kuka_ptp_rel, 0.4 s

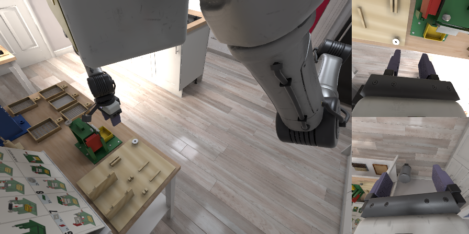R joints 34 20 -29 77 -145 96 -10, 575 -235 314, 3 7 -100, 52 -85 -4, 94. L joints -10 45 -91 120 -11 -76 -69, -35 171 176, 0 0 -100, -29 96 0, 44. Torso joints 691. Base. Camera -111 -393 721, 41 56 -72, 82 -57 3

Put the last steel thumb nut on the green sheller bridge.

L: PTP_REL {A1 -4.54, A2 -8.77, A3 15.71, A4 -9.46, A5 4.78, A6 3.23, A7 26.62}
